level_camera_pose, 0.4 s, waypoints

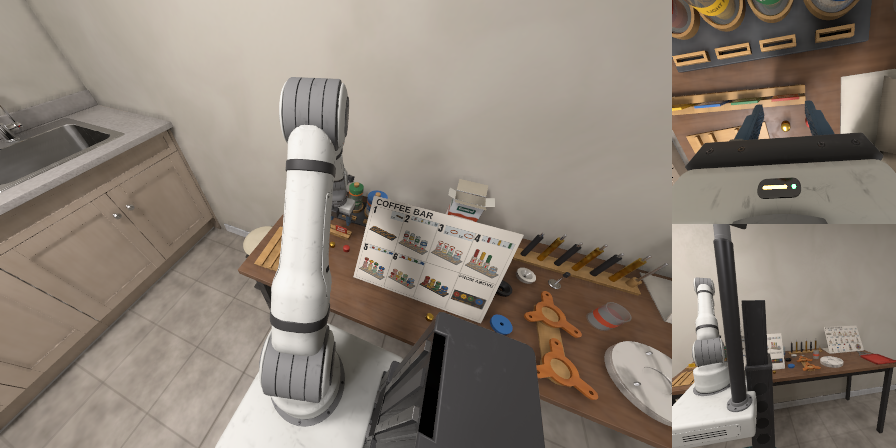R 17 662 643, 8 98 17, 89 0 -45, 59. Base. Head -66 47. Camera 757, 0 73 68, 100 0 0
R504666411508598517589500455059 B500500500 E500500

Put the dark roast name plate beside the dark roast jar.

R506680412
